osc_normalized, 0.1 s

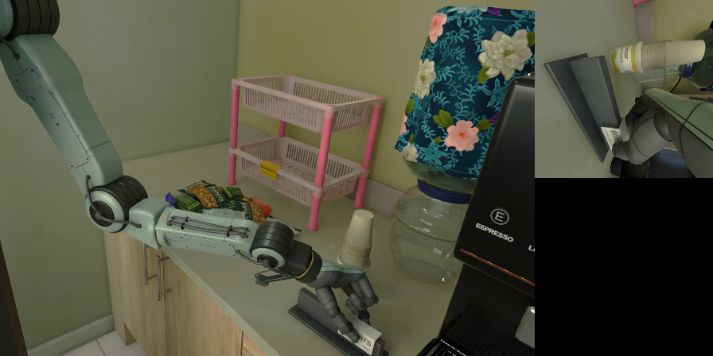R 326 -678 55, -12 -70 -71, 99 -16 0, 14, tips 20 32 149, 21 78 150, 8 53 89, -13 48 80. Base. Camera -292 -818 632, 77 49 -40, 56 -82 8

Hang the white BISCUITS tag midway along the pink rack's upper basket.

[-0.003, 0.004, 0.057, 0.000, 0.000, 0.000, 1.00, 0.000, 0.023, -0.005, 0.001, -0.022, -0.005, 0.000, 0.000, 0.000, 0.000, 0.000, -0.007, 0.000, 0.000, 0.000]
